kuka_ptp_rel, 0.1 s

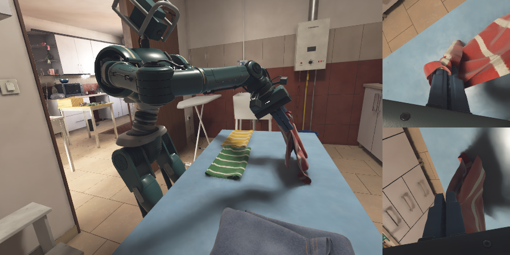R joints 79 33 -82 91 -125 68 -25, 610 -112 998, 55 12 -82, -83 8 -55, 3. L joints 79 26 -84 87 50 -75 19, 613 97 986, 55 1 -83, -59 -70 -40, 2. Torso joints 434. Base. Camera 574 -763 1172, -40 88 -25, 91 40 -8

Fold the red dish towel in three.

R: PTP_REL {A1 -0.47, A2 0.99, A3 -0.19, A4 2.37, A5 -0.43, A6 0.45, A7 1.18}
R: GRIP(5.5)
L: PTP_REL {A1 -0.30, A2 0.81, A3 -0.47, A4 2.22, A5 -0.18, A6 -0.57, A7 1.38}
L: GRIP(0.6)
